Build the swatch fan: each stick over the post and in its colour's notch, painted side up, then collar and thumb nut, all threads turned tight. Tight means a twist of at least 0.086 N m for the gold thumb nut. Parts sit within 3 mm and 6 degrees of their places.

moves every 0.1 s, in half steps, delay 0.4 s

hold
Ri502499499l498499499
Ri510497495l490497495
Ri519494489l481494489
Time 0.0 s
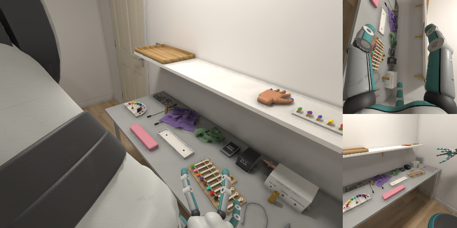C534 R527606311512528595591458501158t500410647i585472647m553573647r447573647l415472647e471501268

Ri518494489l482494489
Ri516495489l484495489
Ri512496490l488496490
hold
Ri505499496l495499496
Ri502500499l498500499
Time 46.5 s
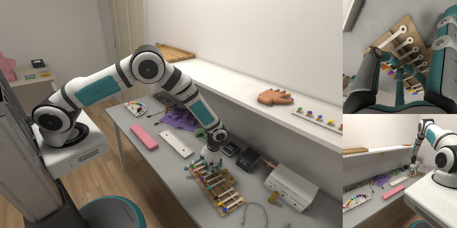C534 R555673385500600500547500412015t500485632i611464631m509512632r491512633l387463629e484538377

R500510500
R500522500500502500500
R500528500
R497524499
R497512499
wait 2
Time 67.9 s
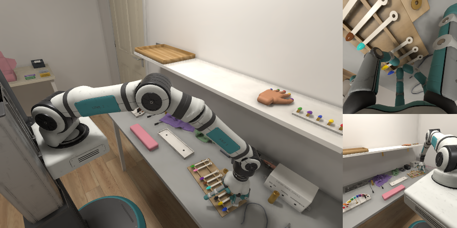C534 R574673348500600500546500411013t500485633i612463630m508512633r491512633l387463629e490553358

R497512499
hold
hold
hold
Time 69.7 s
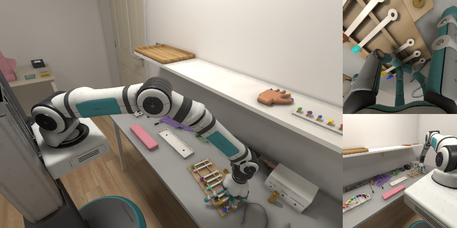C534 R574676348500600500546500411006t500489633i609464633m507509633r493509633l391464633e491556358

hold
hold
R494478506499498498500i499500501m498498499l501500500
R487460513499494498500l498499498
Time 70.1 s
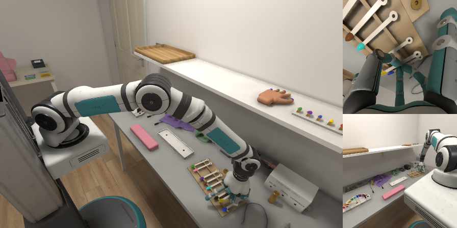C534 R574673348500600500546500411007t500489633i608465634m507509633r493509633l393465634e490554358

R471446533500484493500
R456444554499476487500l501500500
R446440568496470479500
R440442574495466474500
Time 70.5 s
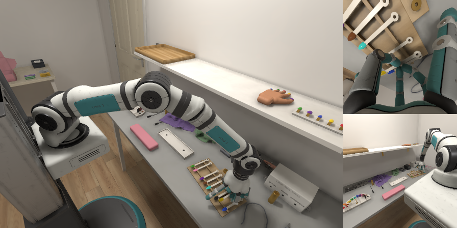C534 R573669349501600500548499412007t500489633i608465634m507509633r493509633l396466636e489549359

R437446576496462472500
R434454578494458473500
R433462581493456478500
R434470583493454485500
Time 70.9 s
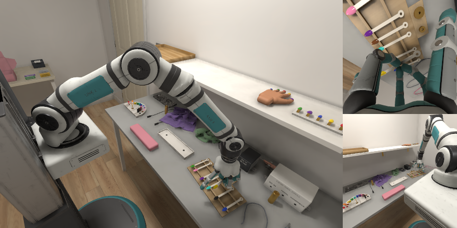C534 R564657363516599499565489424006t500489633i607465634m507509633r493509633l397466636e477527366

R435478584493452493500
R434484585492450498500
R432490586488448500500
R434496585488446500500
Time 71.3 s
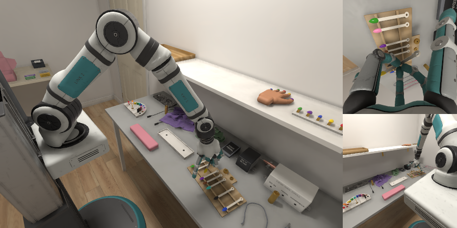C534 R550649381532595502582473450006t500489633i607465635m507509633r493509633l397466636e463513373

R434498585490444499500
R434498585490444499500
R434498585490442499500
R434498585489440498500
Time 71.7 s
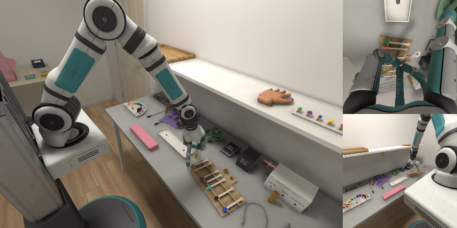C534 R536647400531595507594470487006t500489633i607465635m507509633r493509633l397466636e455507380

R434500585489440498500
R434500585491440497500
R434498585491438497500
R434498585491438494500
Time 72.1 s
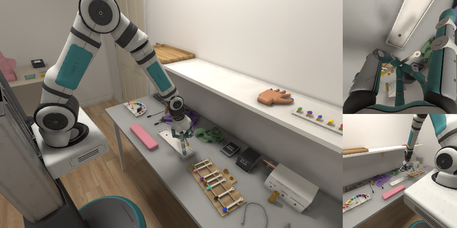C534 R522647418529595512590469531006t500489633i607465635m507509633r493509633l397466636e449505387

R435498584491438494500
R435498584491438494500
R434498585493436493500
R434500585493436493500
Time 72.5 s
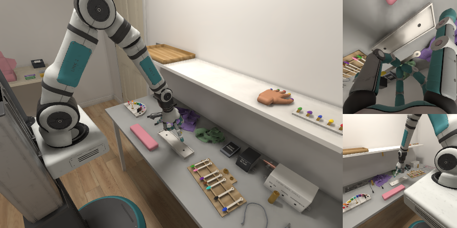C534 R508647438526595517565470570006t500489633i607465635m507509633r493509633l397466636e443504394

R435498584493438493500
R435498584495440492500
R435498584495440492500
R435498584495440492500
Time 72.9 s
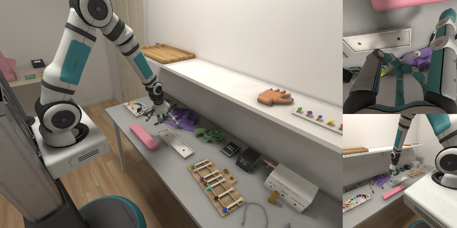C534 R493647456522595521523474594006t500489633i607465635m507509633r493509633l397466636e438504401

R435498584496442491500
R435498584498442489500t500502499m498498497r501499499
R434498583496444491500
R434498583496446491500
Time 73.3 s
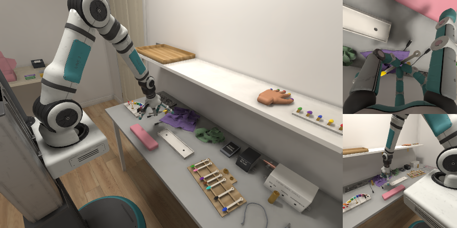C534 R479647475518595525478479595006t500489633i607465635m507509633r493509633l397466636e434506409

R435502584498448489500m499498499r501499498
R435506584498450489500
R435510584493452493500t500502498m499499499
R437516583486454497500
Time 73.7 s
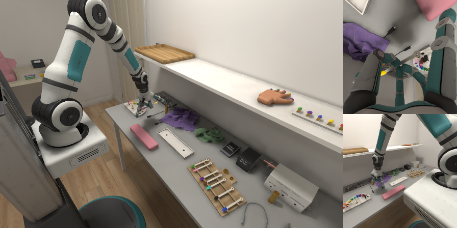C534 R465647494514595529439485578006t500489633i607465635m507509632r493509633l397466636e429509417

R439524582481456500500
R439528582475458502500
R442532580473462503500
R446536575476466503500
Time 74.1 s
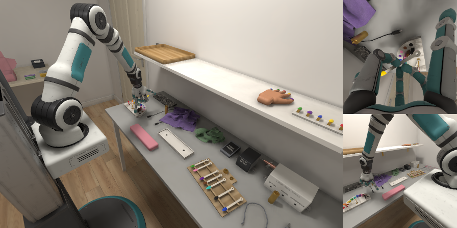C534 R451650513509596527414494551007t500489633i607465635m507509633r493509633l397466636e424517428

R451536567481470503500
R455536560487476501500
R468532542493484500500
R481526522498490501500
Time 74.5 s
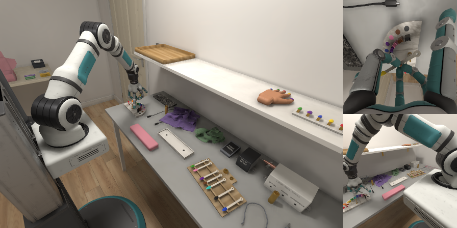C534 R438658531502600509403499525007t500489633i607465635m507509632r493509632l397466636e421535443

R493514507
R500504500503498501500
hold
hold
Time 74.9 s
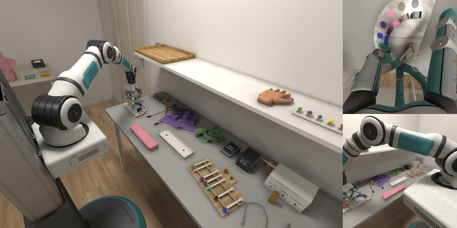C534 R431665540500600501401500511007t500489633i607465635m507509632r493509632l397466636e418551451

hold
hold
hold
R501496494
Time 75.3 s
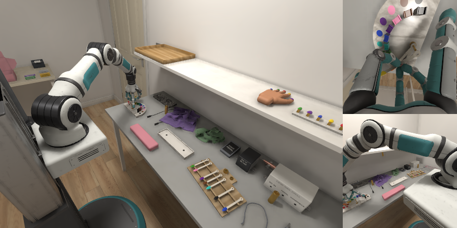C534 R431666541500600502401500511007t500489633i607465635m507509632r493509632l397466636e418552452

hold
hold
hold
hold
R501498497
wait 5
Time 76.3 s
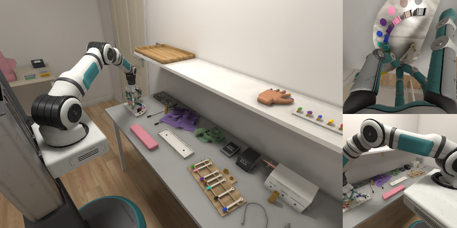C534 R431666540500600502401500511007t500489633i607465635m507509632r493509632l397466636e418551451

hold
R499498498
R499500498
R498502497
R500502496
R501502497
R501502497
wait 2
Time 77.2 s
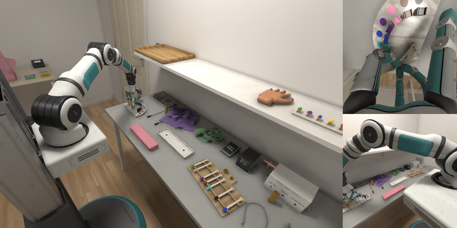C534 R431666540500600502401500511007t500489633i607465635m507509632r493509632l397466636e418552451

R501498497
hold
hold
hold
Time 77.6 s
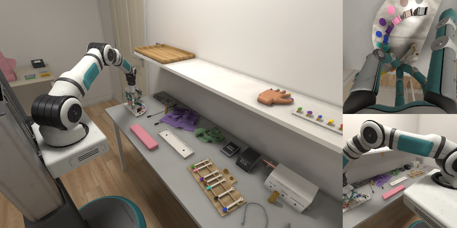C534 R431667540500600502401500511007t500489633i607465635m507509632r493509632l397466636e418552452

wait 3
R499508498498500501500
R501520497
R500526496498502501500
R501522497498502501500
R501522497
R501518497
R501510497
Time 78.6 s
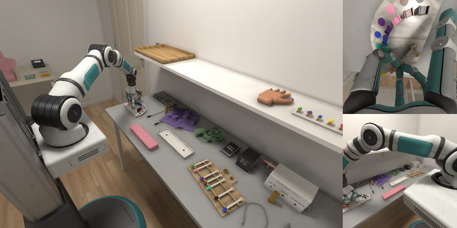C534 R431671540499600501401499511007t500489633i607465635m507509632r493509632l397466636e419556453

hold
hold
R500498496
Rr501499499
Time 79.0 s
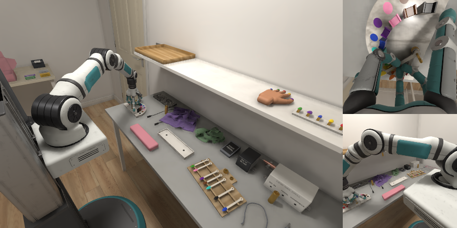C534 R431675540499600500401499511007t500489633i607465635m507509632r493509632l397466636e419560454

Rt500501500m500499500r500499500
Rt500499500m500501500r500501500
Rm501501500
Rt500498500r499501500
Rt500496500i502499498m502503500r498503500l496499497
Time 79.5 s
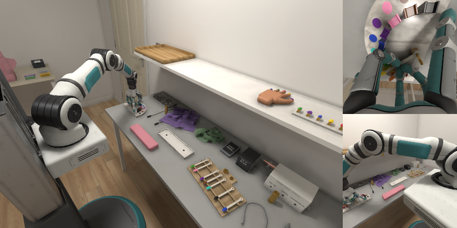C534 R431676540499600500401499511007t500489633i607465635m507509633r493509633l397466636e419559454

Rt500497500i504499496m501502500r499502500l494498495
Rl494498495
Rl495499496
Rl496499497
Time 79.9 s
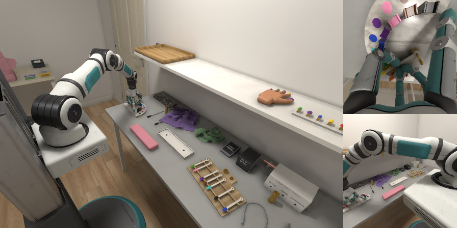C534 R431676540499600500401499511010t500487633i607465634m508510633r492510633l396466636e419559454

Rl497499498
hold
Rl499500499
R501494497
R505478492500504500500
R511460484503510501500
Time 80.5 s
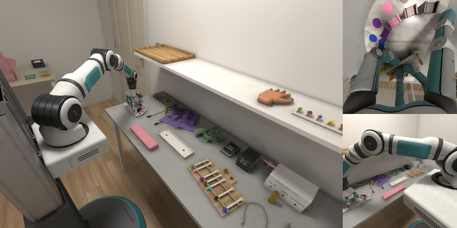C534 R431676540499600500401499511013t500485633i607466635m509512633r491512633l388463629e419559454

R527446464509520499500
R543440444515532497500
R549436433522540498500
R553438428527546497500
R556442424528552499500
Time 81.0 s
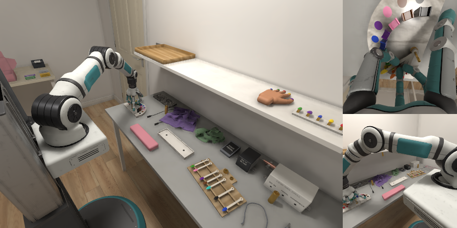C534 R433670538499600502401499517013t500485633i607466635m509512633r491512633l387464629e420550450

R560448419527556502500
R563456417524560504500
R565464416517562508500
R566474415510566512500
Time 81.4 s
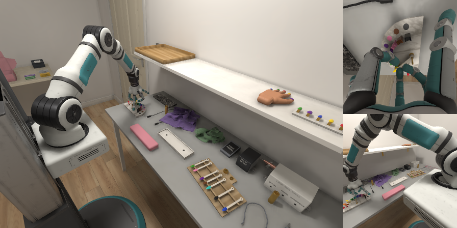C534 R444657525504598519411495546013t500485633i607466635m509512633r491512633l387464629e424526436

R569482415508568516500
R569490415506570517500
R568494414504572517500
R566496415505572516500
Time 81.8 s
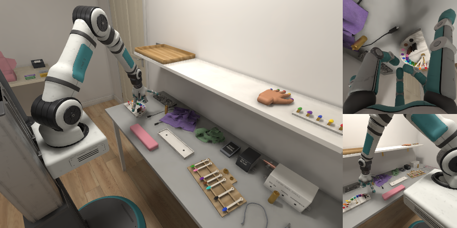C534 R458649508512594531441481579013t500485633i607466635m509512633r491512633l387464629e427513422

R566498417507572515500
R567498419507572515500
R566500417509572513500
R564498418510572512500
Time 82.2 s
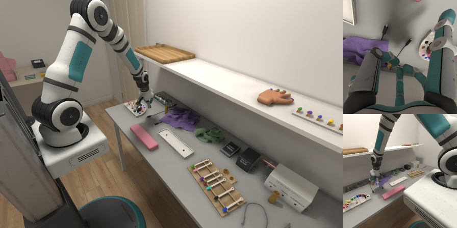C534 R473647489516595528492473596013t500485633i607466635m509512633r491512633l387464629e432508414

R562498420510572512500
R565498420510574512500
R567498419510574512500
R566498417512572511500
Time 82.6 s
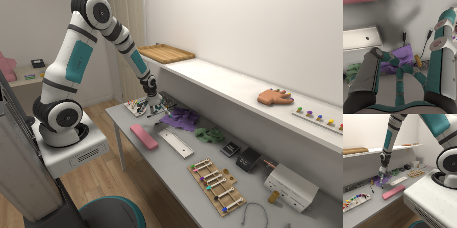C534 R487647472520595525546469583013t500485633i607466635m509512633r491512633l387464629e437506406

R566498417512572511500
R567498416511572510500
R569500415513572509500
R570506412512572507500
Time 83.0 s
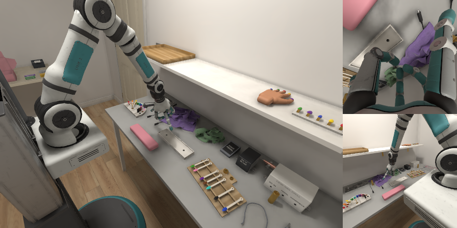C534 R501647455523595521585470544013t500485633i607466635m509512633r491512633l387464629e442505400

R570512412512570507500
R567522416508566512500
R569528418504562517500
R567536419501560523500
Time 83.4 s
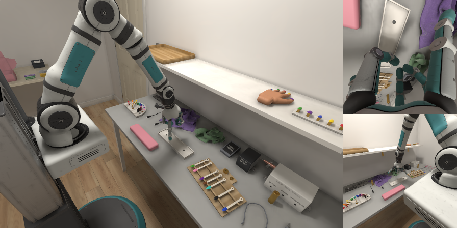C534 R516647437526595517596475490013t500485633i607466635m509512633r491512633l387464629e449506393

R565544420498558527500
R563550424494552528500
R561554428493548526500
R552552436496540519500
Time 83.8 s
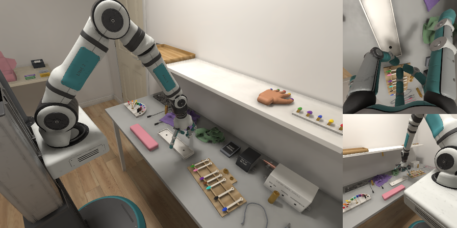C534 R531653419522597509582487445013t500485633i607466635m509512633r491512633l387464629e461513389

R542550447498530511500
R524542468498518504500
R509534487500508500500
R501518497
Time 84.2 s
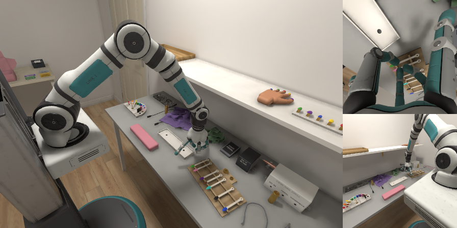C534 R545664403503600501556499417013t500485633i607466635m509512633r491512633l387464629e476528385

hold
hold
hold
R498498501500502500500
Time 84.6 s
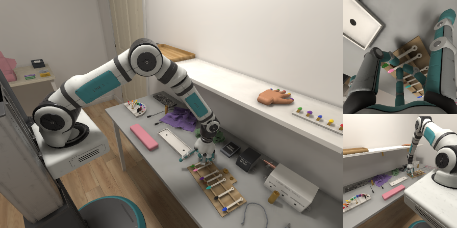C534 R549673397500600500546500411013t500485633i607466635m509512633r491512633l387464629e481536383

hold
hold
hold
hold
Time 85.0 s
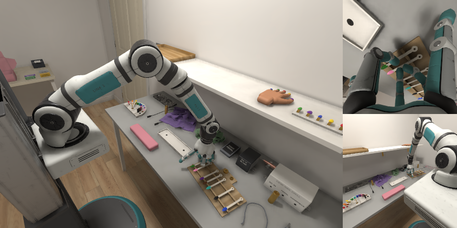C534 R549673397500600500546500411013t500485633i607466635m509512633r491512633l387464629e481535383

hold
hold
R497498499
R496498500
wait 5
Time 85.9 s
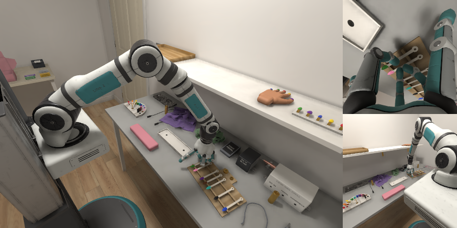C534 R549673397500600500546500411013t500485633i607466635m509512633r491512633l387464629e481535383

hold
R500510500
R498522501
R498528501
R497524499
R497512499
R499502498
hold
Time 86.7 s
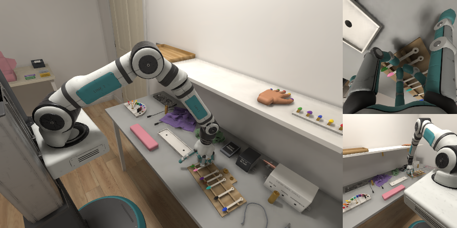C534 R549676397500600500546500411013t500485633i607466635m509512633r491512633l387464629e483538384

hold
Rt500502500i506498494m499499500r501499500
Rt500505500m497496500r503496500
Rt500505500
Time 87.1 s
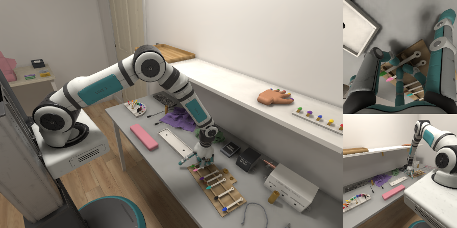C534 R549679397500600500546500411013t500485633i607466635m509512633r491512633l387464629e483539384

Rt500505500i505498495m497496500r503496500
Rt500505500m497496500r504496500
Rt500502498i504498496m499498498r502498498l501500501
R497498499t500502497i502499498m498498497l502501502
R497494499i500500499l503501503
